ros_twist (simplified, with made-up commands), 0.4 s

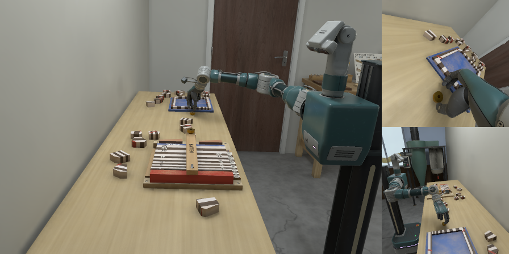R 511 -660 867, 0 0 -100, 36 -93 0, 45, tips 15 17 125, 24 77 125, 6 77 126, -10 40 66, -21 39 60. Base. Camera 554 1049 1316, -2 -95 -32, -100 1 3

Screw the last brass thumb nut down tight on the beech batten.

twist: {linear: {x: -0.001, y: 0.001, z: -0.017}, angular: {x: 0.00, y: 0.00, z: 0.02}}
gripper: {position: 0.037}
thumb: {thumb_x: 0.000, thumb_y: 0.016, thumb_z: 0.000}
index: {index_x: 0.002, index_y: -0.012, index_z: 0.000}
middle: {middle_x: 0.000, middle_y: -0.015, middle_z: 0.000}
ring: {ring_x: 0.000, ring_y: 0.000, ring_z: 0.000}
little: {little_x: 0.000, little_y: 0.000, little_z: 0.000}
cmd_vel: {linear: {x: 0.000, y: 0.000}, angular: {z: 0.000}}
